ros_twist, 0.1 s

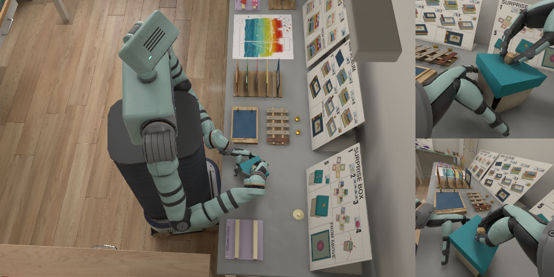R 357 -202 102, -26 44 -86, 84 54 2, 12, tips 13 27 104, 19 52 105, 6 52 105. L 343 -175 20, 21 -79 -57, -96 -28 4, 77, tips 13 23 98, 20 -106 94, 5 -27 80. Base. Camera 182 -855 1603, 0 48 -88, 99 -11 -6

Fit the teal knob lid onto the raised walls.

right_twist: {linear: {x: 0.000, y: 0.000, z: 0.000}, angular: {x: 0.00, y: 0.00, z: 0.00}}
right_gripper: {position: 0.000}
right_thumb: {thumb_x: 0.000, thumb_y: 0.000, thumb_z: 0.000}
right_index: {index_x: 0.000, index_y: 0.000, index_z: 0.000}
right_middle: {middle_x: 0.000, middle_y: 0.000, middle_z: 0.000}
left_twist: {linear: {x: -0.004, y: 0.009, z: 0.007}, angular: {x: 0.00, y: 0.00, z: 0.04}}
left_gripper: {position: 0.077}
left_thumb: {thumb_x: 0.000, thumb_y: 0.000, thumb_z: 0.000}
left_index: {index_x: 0.000, index_y: 0.000, index_z: 0.000}
left_middle: {middle_x: 0.000, middle_y: 0.000, middle_z: 0.000}
cmd_vel: {linear: {x: 0.000, y: 0.000}, angular: {z: 0.00}}
